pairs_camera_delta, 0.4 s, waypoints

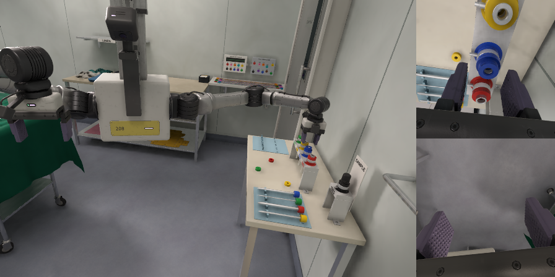R -413 -10 603, -7 90 43, -98 2 -20, 94. L 480 10 1131, -7 90 42, 99 13 -11, 46. Base. Camera 1464, 7 -90 -43

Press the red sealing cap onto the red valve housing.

R: position x=+0 y=+0 z=+1 | L: position x=-51 y=-12 z=+59 rotation rx=+0.1 ry=-0.1 rz=+0.3 grip=-4 | base forward=+0 left=+0 turn_left=+0.0
